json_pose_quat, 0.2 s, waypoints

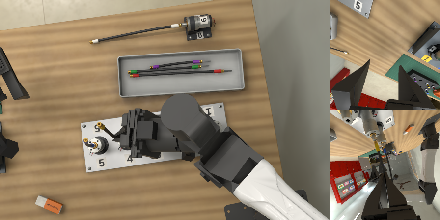R 293 -9 986, 19 90 -38, -96 26 12, 5. L 411 204 949, 19 -6 -98, -22 97 -10, 75. Camera 266 -93 1642, 10 -2 -99, -20 -98 0
{"right": {"position": [0.293, -0.009, 0.986], "rotation": [0.409, -0.478, 0.679, 0.378], "gripper": 0.005}, "left": {"position": [0.411, 0.204, 0.949], "rotation": [0.091, -0.113, 0.988, -0.042], "gripper": 0.075}}

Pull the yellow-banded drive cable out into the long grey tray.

{"right": {"position": [0.294, -0.007, 1.000], "rotation": [0.416, -0.480, 0.674, 0.377], "gripper": 0.002}, "left": {"position": [0.411, 0.203, 0.948], "rotation": [0.091, -0.114, 0.988, -0.042]}}
